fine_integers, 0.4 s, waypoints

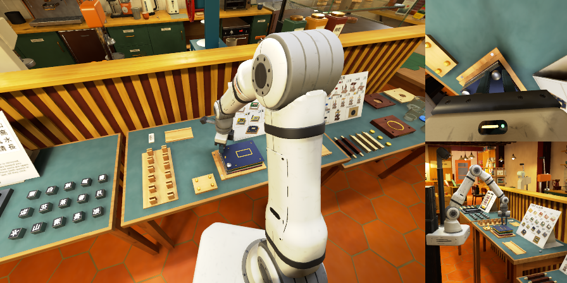R 488 194 64, 0 0 -100, 99 -10 0, 26. Base. Head 9 49. Camera 1 162 667, 65 10 -75, 16 -99 0
48838,19403,6425,23309,21057,25,2560,0,0,0,1562,8549

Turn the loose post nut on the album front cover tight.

48785,19402,6464,10923,29454,26,2560,-3,1,0,1552,8552
